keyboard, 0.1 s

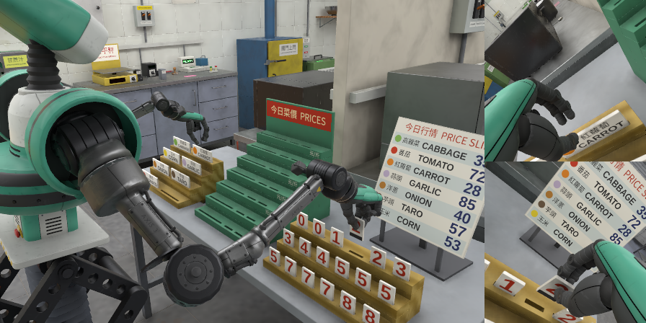R 261 480 852, 16 98 13, 76 -21 61, 2, tips 15 39 124, 24 56 125, 7 56 125, -10 40 61, -21 40 55. L -173 456 1477, 17 98 13, -76 21 -61, 18, tips 15 -30 124, 24 -63 125, 7 -63 125, -10 -40 66, -21 -39 60. Base. Camera 662, -1 35 94, 100 3 0

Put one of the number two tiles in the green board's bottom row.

R> a13 r10 w10 x2 ring 0 0 -1 little 0 0 -1
